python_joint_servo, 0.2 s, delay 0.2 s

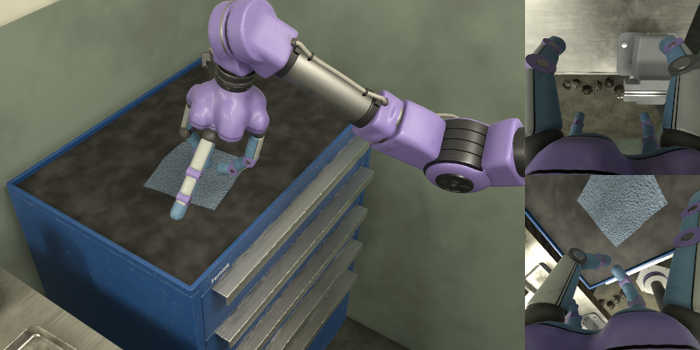R joints 45 37 77 87 -148 -101, 663 -580 1072, 19 -10 -98, -84 49 -21, 7, tips 0 -16 175, 141 0 162, 0 11 173, -141 0 162. L joints 66 -21 46 111 147 -131, 737 22 1058, 0 0 -100, 6 -100 0, 195, tips 0 110 179, 110 0 179, 0 -110 179, -110 0 179. Camera 692 221 1723, -10 -76 -65, -99 13 0
right.servo_j([0.791, 0.639, 1.346, 1.510, -2.588, -1.762])
right.gripper.move(0.007)
right.move_thumb(0.000, -0.016, 0.175)
right.move_index(0.141, 0.000, 0.162)
right.move_middle(0.000, 0.011, 0.173)
right.move_ring(-0.141, 0.000, 0.162)
left.servo_j([1.147, -0.359, 0.796, 1.941, 2.574, -2.286])
left.gripper.move(0.195)
left.move_thumb(0.000, 0.110, 0.179)
left.move_index(0.110, 0.000, 0.179)
left.move_middle(0.000, -0.110, 0.179)
left.move_ring(-0.110, 0.000, 0.179)

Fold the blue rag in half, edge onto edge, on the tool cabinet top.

right.servo_j([0.861, 0.583, 1.142, 1.485, -2.629, -1.802])
right.gripper.move(0.013)
right.move_thumb(0.000, -0.021, 0.179)
right.move_index(0.146, 0.000, 0.158)
right.move_middle(0.000, 0.020, 0.178)
right.move_ring(-0.146, 0.000, 0.158)
left.servo_j([1.146, -0.359, 0.798, 1.940, 2.575, -2.288])
